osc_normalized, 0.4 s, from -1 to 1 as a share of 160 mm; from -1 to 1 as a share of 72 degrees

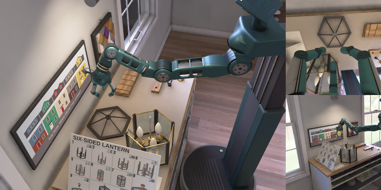R 709 -62 1113, 1 -6 -100, -83 -56 3, 45, tips 0 -31 152, 26 15 152, -27 15 152. Base. Camera 580 963 2116, -4 -70 -71, -100 9 -3

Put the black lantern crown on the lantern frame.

[0.001, -0.001, -0.251, 0.000, 0.000, 0.000, 0.39, 0.000, 0.000, 0.000, 0.000, 0.000, 0.000, 0.000, 0.000, 0.000, 0.000, 0.000, 0.000]
